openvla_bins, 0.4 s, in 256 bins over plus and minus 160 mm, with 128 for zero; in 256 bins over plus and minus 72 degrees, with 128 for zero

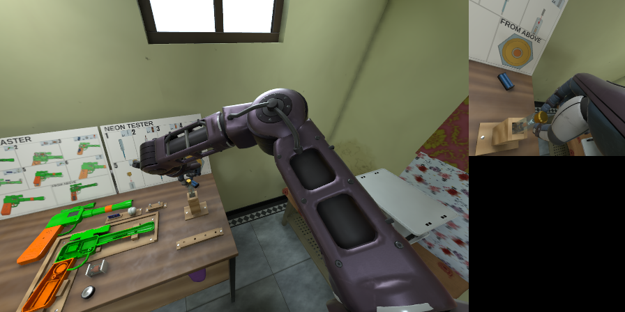R -153 84 527, 1 80 61, 29 -58 76, 10, tips 12 24 104, 14 55 105, 6 37 53, -9 36 47, -18 35 43. Base. Camera 561, 0 -80 -61

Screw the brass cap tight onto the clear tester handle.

128 128 129 127 75 87 31 128 128 128 128 128 128 128 127 133 129 126 131 128 128 131 128 128 128
